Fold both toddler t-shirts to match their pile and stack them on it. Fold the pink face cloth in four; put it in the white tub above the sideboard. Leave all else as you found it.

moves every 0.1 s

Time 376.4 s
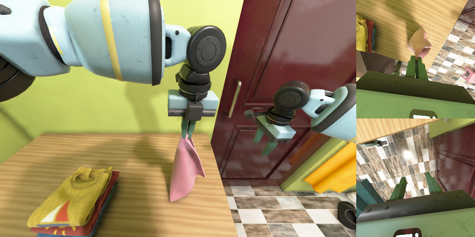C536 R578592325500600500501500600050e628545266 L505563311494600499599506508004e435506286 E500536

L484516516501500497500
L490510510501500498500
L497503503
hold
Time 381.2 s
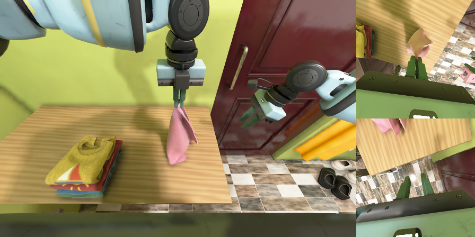C548 R560590322464593505512499599028e632545262 L500563317497600500600503508004e430503289 E500548

R475506496501504514500
R475507497502504515500
R474508499502504515500
R474508500502504514500
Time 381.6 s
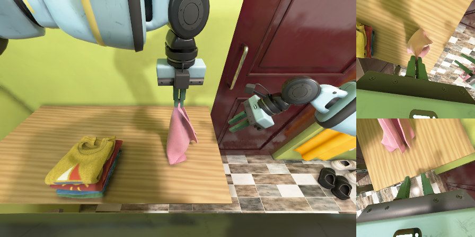C548 R549593321446583510518500598028e633549260 L500563317497600500600503508004e430503289 E500548

R473508500503504513500
R474508500503504512500
R475509500503504512500
R476509500503504511500
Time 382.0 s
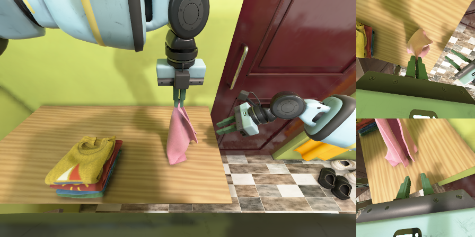C548 R538597321432572517524500597028e633554260 L500563317497600500600503508004e430503289 E500548

R477509500503504511500e497507502
R478508500503503510500e497508502
R480508500503503509500
R481508500502503508500
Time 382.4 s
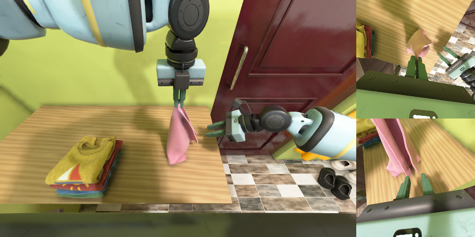C548 R528601321424561524529499596028e631559261 L500563317497600500600503508004e430504289 E500548

R483507500502502508500
R486507500502502507500
R492504501
hold
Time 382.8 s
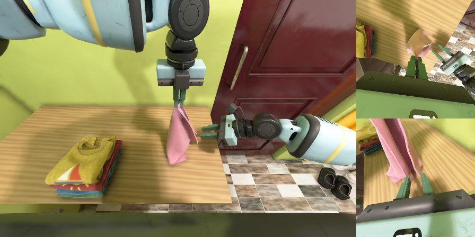C548 R523603321420554526531500595028e630563262 L500563317497600500600503508004e430504289 E500548

hold
hold
R498502502
R496504505
R494506506
